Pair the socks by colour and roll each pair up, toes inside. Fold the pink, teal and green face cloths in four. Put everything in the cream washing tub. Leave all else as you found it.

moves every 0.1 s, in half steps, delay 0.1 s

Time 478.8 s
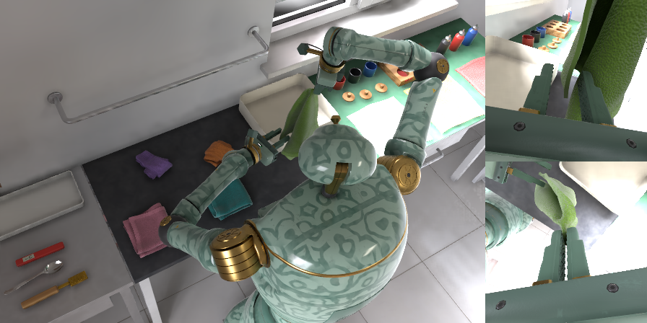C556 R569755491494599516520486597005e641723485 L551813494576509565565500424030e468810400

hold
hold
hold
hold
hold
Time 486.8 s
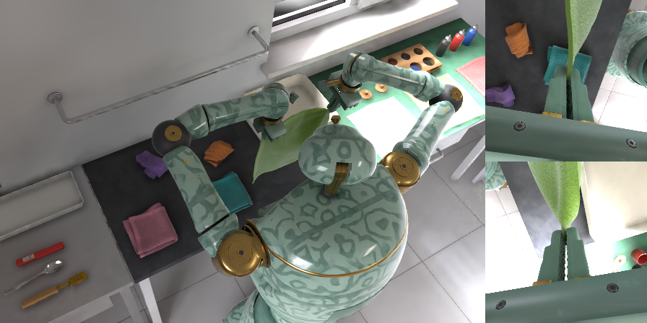C556 R586783497487598513453483587005e662750481 L532782468501598521547518414003e469728422

hold
hold
hold
hold
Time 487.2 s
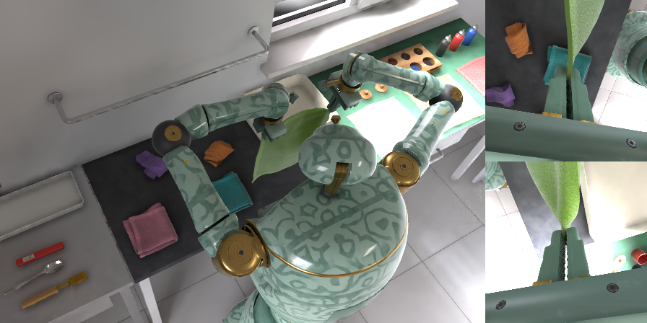C556 R586783497487598513453483587005e662750481 L532782468501598521547518414003e469728422

hold
hold
hold
hold
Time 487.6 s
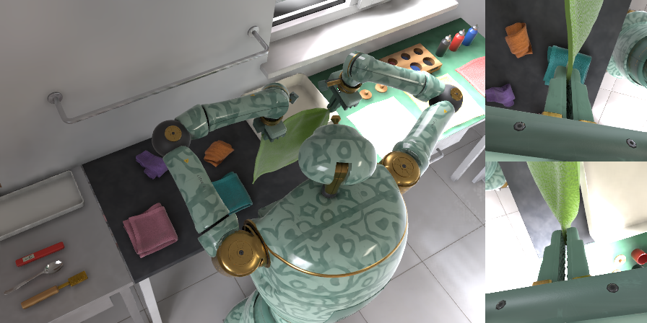C556 R586783497487598513453483587005e662750481 L532782468501598521547518414003e469728422

hold
hold
hold
hold
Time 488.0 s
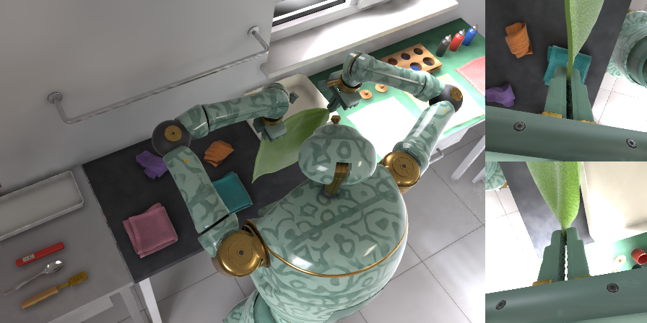C556 R586783497487598513453483587005e662750481 L532782468501598521547518414003e469728422

hold
hold
hold
hold
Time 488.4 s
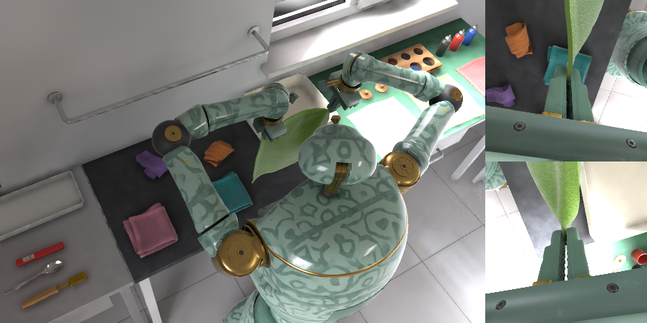C556 R586783497487598513453483587005e662750481 L532782468501598521547518414003e469728422

hold
hold
hold
hold
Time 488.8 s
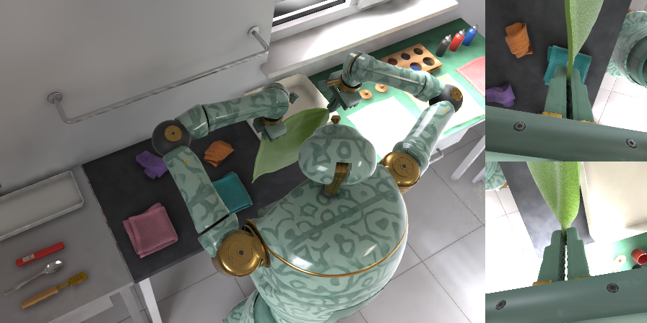C556 R586783497487598513453483587005e662750481 L532782468501598521547518414003e469728422

hold
hold
hold
hold
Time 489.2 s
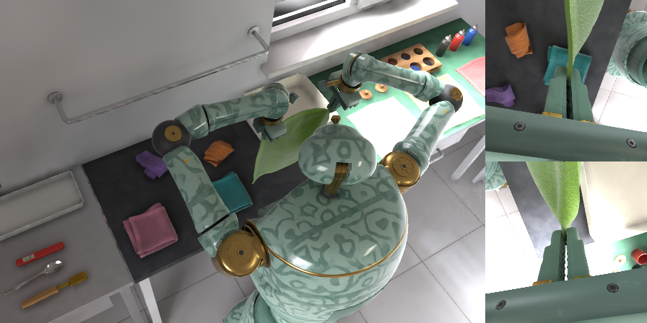C556 R586783497487598513453483587005e662750481 L532782468501598521547518414003e469728422

hold
hold
R503502497 L501500497498500501500
R505504496 L502500495
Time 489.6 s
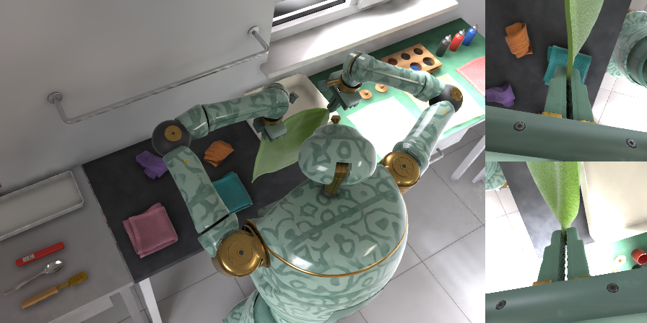C556 R586783497487598513453483587005e662750481 L532782468501598521547518414003e469728422

R511508496499498498500 L504500494496500501500
R513510495499498496500 L505502492496502501500
R515512494497500497500 L505502490496502501500
R513510495497500497500 L503502490496500501500
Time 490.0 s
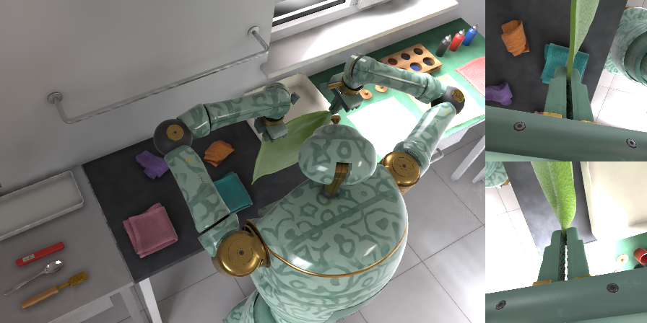C556 R588785497488599512452484586005e664751480 L533783467500598518547516413003e470728422

R511508496499500496500 L503500492496500500500
R509506496 L502500495496500500500
L500500496498500501500
hold
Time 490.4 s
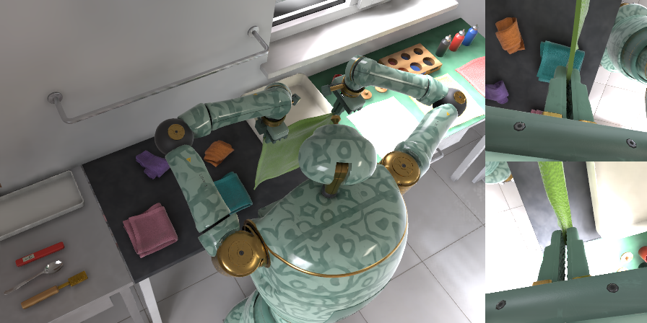C556 R590787496490599511452486587005e665751479 L533783466500599515547513413003e470727422

R500500500
hold
hold
hold
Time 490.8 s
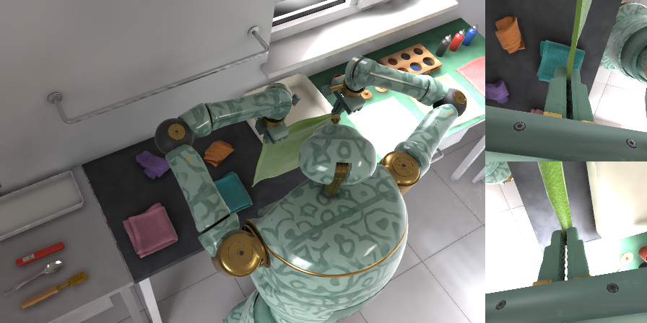C556 R590787496490599511452486587005e665751479 L533783465500599515547514413003e470727422

hold
hold
hold
hold
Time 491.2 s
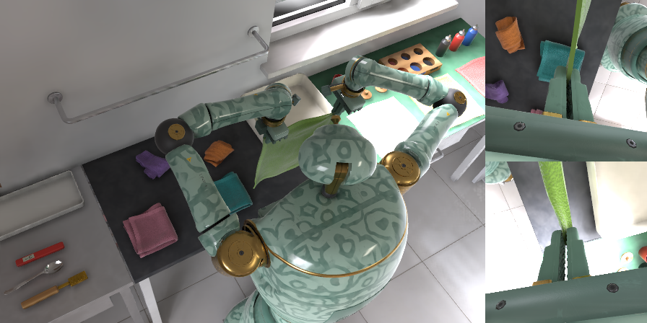C556 R590787496490599511452486587005e665751479 L533783465500599515547514413003e470727422

hold
hold
hold
hold
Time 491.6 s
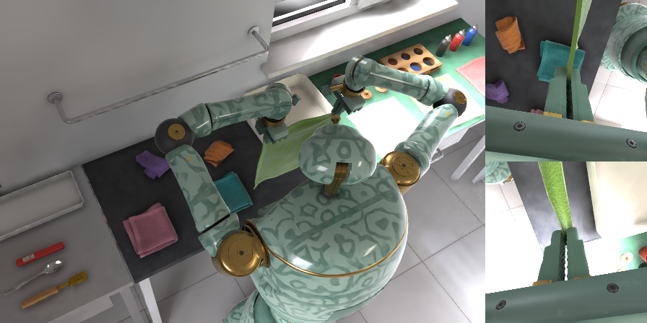C556 R590787496490599511452486587005e665751479 L533783465500599515547514413003e470727422

hold
hold
hold
hold
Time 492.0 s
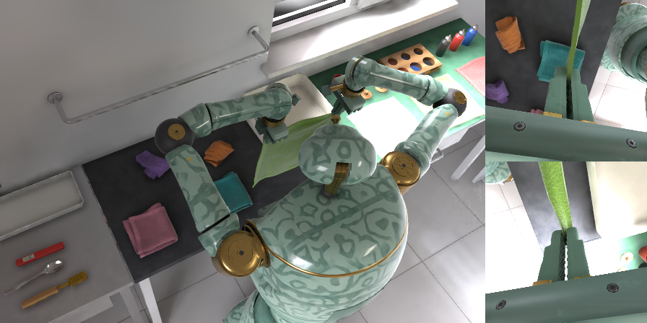C556 R590787496490599511452486587005e665751479 L533783465500599515547514413003e470727422

hold
hold
hold
hold
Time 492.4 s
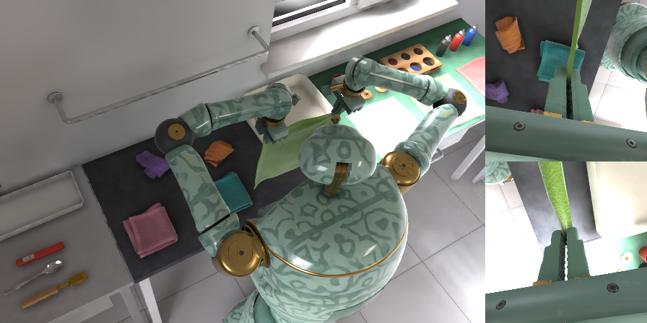C556 R590787496490599511452486587005e665751479 L533783465500599515547514413003e470727422

hold
hold
hold
hold
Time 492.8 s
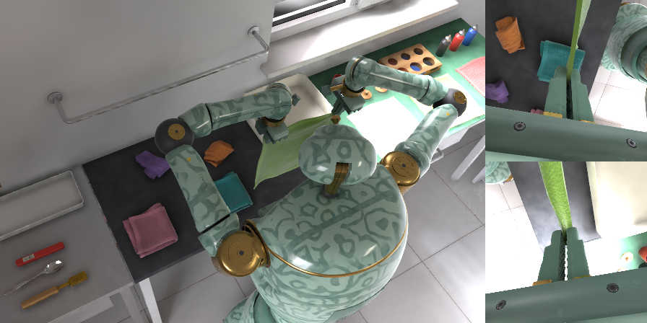C556 R590787496490599511452486587005e665751479 L533783465500599515547514413003e470727422

hold
hold
hold
R506500493497500499500 L504502494498500501500
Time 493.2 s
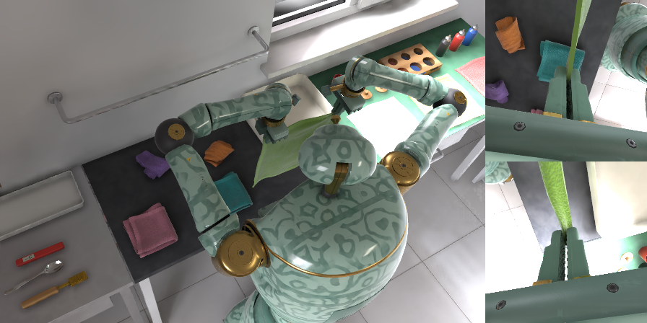C556 R590787496490599511452486587005e665751479 L533783465500599515547514413003e470727422

R510502488497500497500 L511506489496500500500
R517504483494500496500 L519510482493500498500
R521506477493500494500 L523514476492500497500
R524506474492500495500 L524516474492500497500
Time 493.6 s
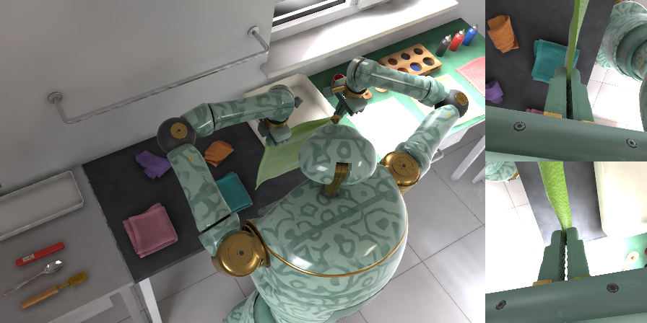C556 R592787494492599507452489587005e666751478 L536785463500599512547510413003e472727423

R522508474492500495500 L525516475492500497500
R521510477492502495500 L523516476490500497500
R519514478494502496500 L519518478
R516518479495500498500 L514522480495500498500
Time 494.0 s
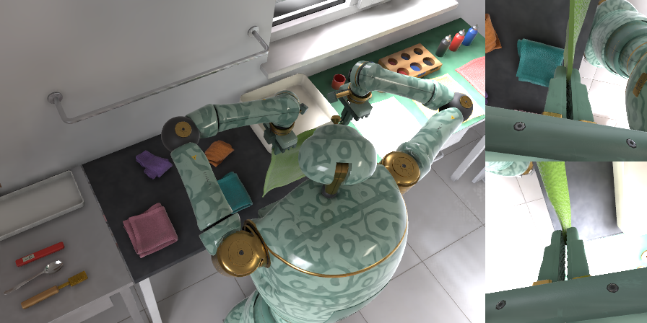C556 R597790489495600502453496588005e669752476 L541788458502600506548504412003e474728425

R512522480497500497500 L512524480495500498500
R508524482497500497500 L510524481495500498500
R507524485 L507524485497500497500
R504522494497500499500 L502524493
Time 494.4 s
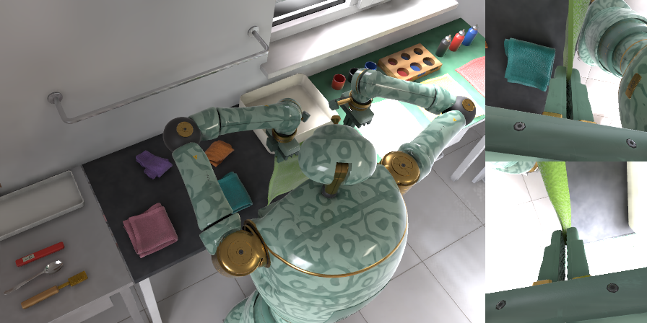C556 R599794485497600499453499588005e671753474 L543793454504600503548501412003e475731426

R499522503 L498522501
R492522514 L492522514
R488522520 L489522521
R485522523 L486522525
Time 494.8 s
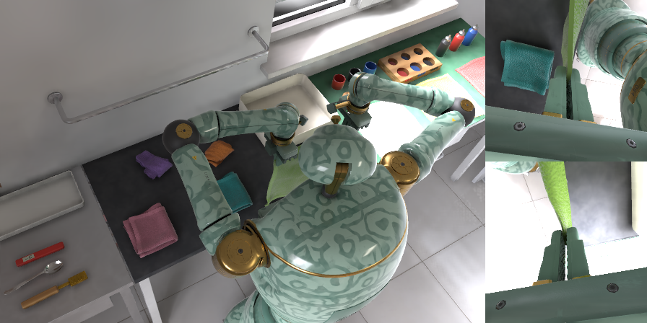C556 R599799486497600498453500588005e671755474 L542799456504600503548500412003e474734427

R486520525 L485520523
R486522525 L486522525
R485524527 L485524527
R484528530 L484528530
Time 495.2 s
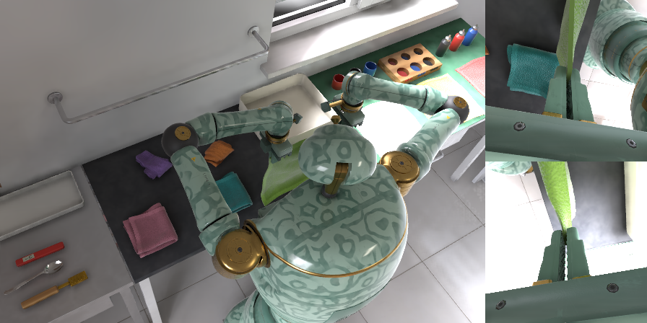C556 R596804491497600498453500588005e668756476 L539803461504600503548500412003e473739428

R484530532 L482530531500502500500
R482530531 L482532531
R482530531 L482530532
R482530531 L484530532
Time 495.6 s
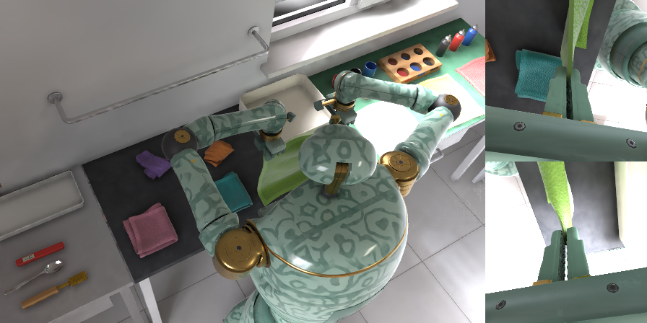C556 R592811498498600498453500588005e664759480 L536810468504600502548500412003e472745429

R482530532500500500500 L484530532
R482530532 L484530530
R484530530 L484530530
R485530529 L484530530
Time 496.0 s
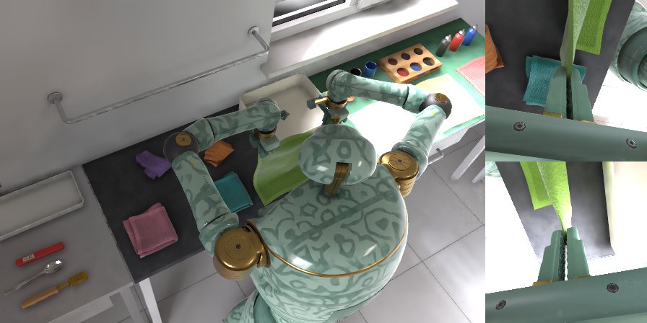C556 R588817505498600498453501588005e660761483 L532816474504600502548500412003e473751430

R485530527 L485530527
R485528527 L485530527
R483528528 L485530527
R484528530 L485530527
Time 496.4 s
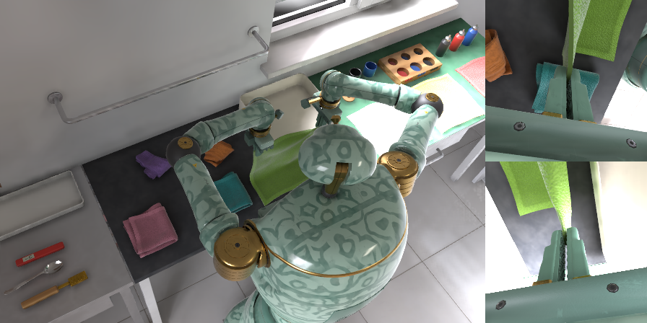C556 R585824511498600498452501588005e655765486 L529823480504600502548500412003e474756431

R485530527 L485528527
R487524522 L487522522
R490516514 L491514516
R496506506 L497508508
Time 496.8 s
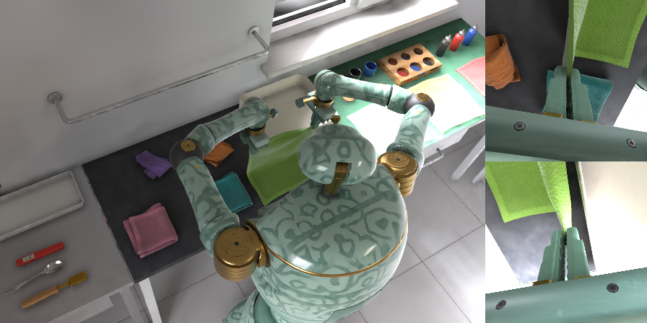C556 R582830516498600498453501588005e651768488 L526829486504600502548500412003e476761432

R501500502
hold
L499498498
hold
hold
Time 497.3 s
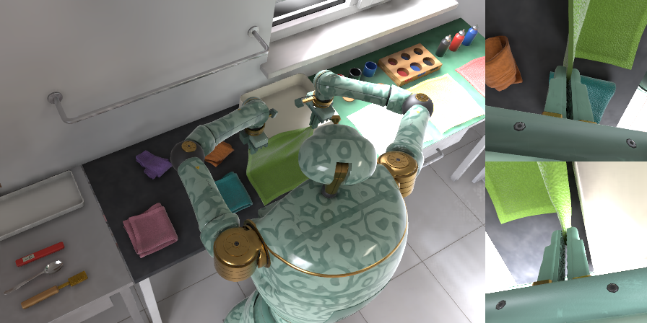C556 R582830517498600498452500588005e650768488 L525829486504600502548500412003e477762432

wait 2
L502498499e498530494
Le499556492
Le502566489
L500500500502500499500e508566488
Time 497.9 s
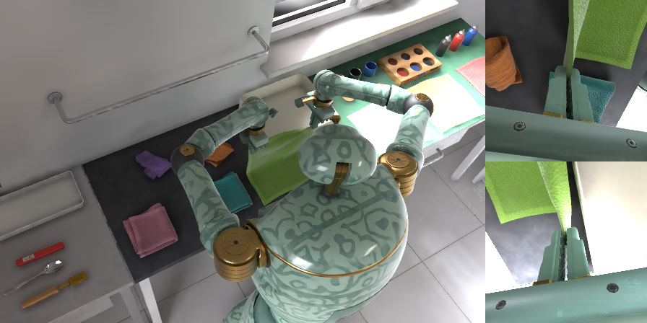C556 R582830517498600498453500588005e650768488 L526829486504600502548500412003e476768431

L502498499e515566488
R499500498 Le520560490
R502502495503500503500 L502502495503500501500
R503504490506500504500 L506506489506500504500e499522492
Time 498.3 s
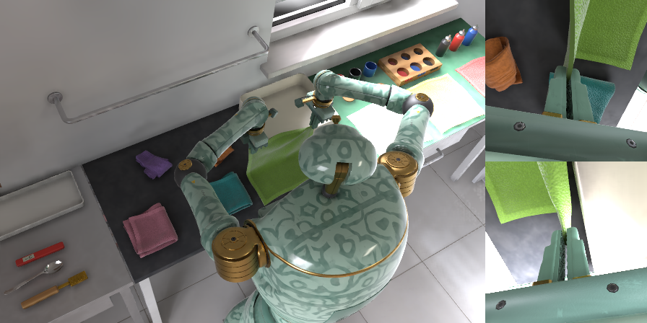C556 R582830517498600498453500588005e650768488 L525829486505600502548500412003e479781429

R506508483510500505500 L509510479509500507500
R509512477515500507500 L512514474512500508500
R512516476518500508500 L513518472514500510500
R512518474515500507500 L515518471514500510500
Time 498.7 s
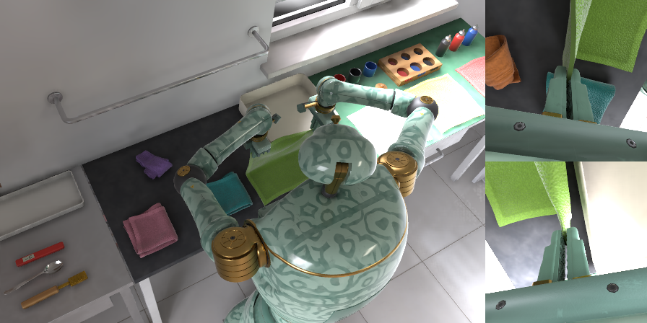C556 R583832514494600506453492588005e654769486 L527831483500600509548508413003e478785426

R513520472515500507500 L514520469514500510500
R513522472516500509500 L515524466515500507500
R513524472514500510500 L517524466515500507500
R513522472514500510500 L516522468516500509500
